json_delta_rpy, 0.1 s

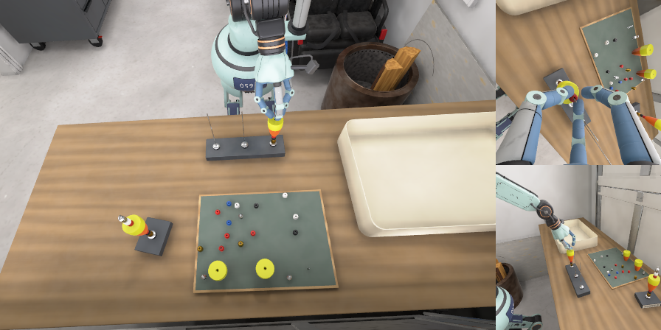R 435 53 186, 44 8 -90, 54 -82 19, 14, tips 0 -16 146, 12 7 145, -12 7 146. Base. Camera 842 -24 689, -46 -1 -89, 5 100 -4

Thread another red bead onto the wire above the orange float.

{"arm": {"position": {"x": 12.8, "y": 1.1, "z": -2.1}, "thumb": {"thumb_x": 0.0, "thumb_y": -2.0, "thumb_z": 0.0}, "index": {"index_x": 1.2, "index_y": 1.1, "index_z": 0.1}, "middle": {"middle_x": -1.1, "middle_y": 1.9, "middle_z": 0.0}}}
